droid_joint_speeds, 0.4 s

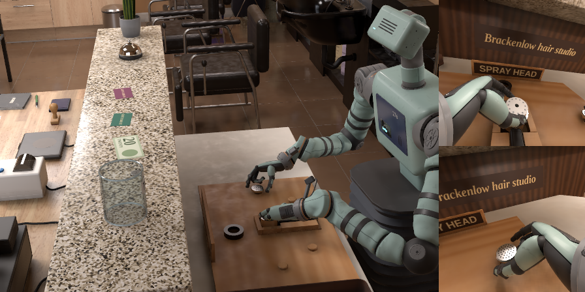R joints 4 29 -20 126 10 -61 117, 475 -175 809, 53 63 -57, 76 -65 0, 39, tips 13 4 105, 13 74 106, 5 37 62. L joints 34 40 -42 117 30 -52 113, 499 34 840, 14 -80 -58, -99 -17 0, 24, tips 11 -13 104, 12 -61 105, 5 -38 54. Torso joints 200. Camera 950 1541 1853, -18 -88 -45, -98 21 -3

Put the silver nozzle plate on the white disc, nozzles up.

[0.00, 0.00, 0.00, 0.00, 0.00, 0.00, 0.00, 0.86, 0.000, 0.029, 0.000, 0.000, -0.034, 0.000, 0.000, 0.000, 0.000, 0.00, 0.00, 0.00, 0.00, 0.00, 0.00, 0.00, 0.89, 0.000, 0.000, 0.000, 0.000, 0.000, 0.000, 0.000, 0.000, 0.000, 0.000]
